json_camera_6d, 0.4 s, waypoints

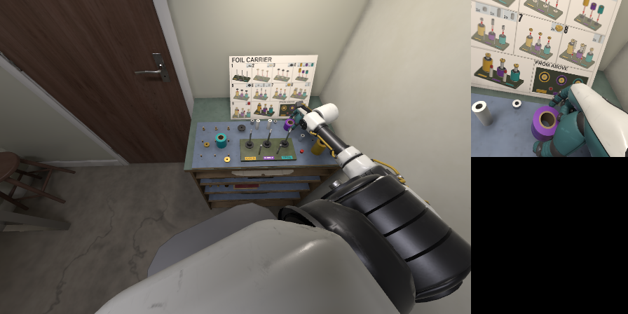R 284 -174 835, -37 41 83, 24 -83 51, 45, tips 15 6 124, 15 87 126, 7 44 74, -10 40 66, -21 39 60. Base. Camera 672, 0 -52 -86
{"arm": {"position": [0.284, -0.174, 0.835], "rotation": [-0.899, -0.387, -0.208, 0.237, -0.826, 0.512], "gripper": 0.045, "thumb": [0.015, 0.006, 0.124], "index": [0.015, 0.087, 0.126], "middle": [0.007, 0.044, 0.074], "ring": [-0.010, 0.040, 0.066], "little": [-0.021, 0.039, 0.060]}, "base": [0.000, 0.000, 0.000]}

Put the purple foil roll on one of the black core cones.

{"arm": {"position": [0.283, -0.173, 0.836], "rotation": [-0.899, -0.386, -0.207, 0.237, -0.827, 0.510], "gripper": 0.029, "thumb": [0.015, 0.018, 0.124], "index": [0.015, 0.077, 0.126], "middle": [0.007, 0.044, 0.074], "ring": [-0.010, 0.040, 0.066], "little": [-0.021, 0.039, 0.060]}, "base": [0.000, 0.000, 0.000]}
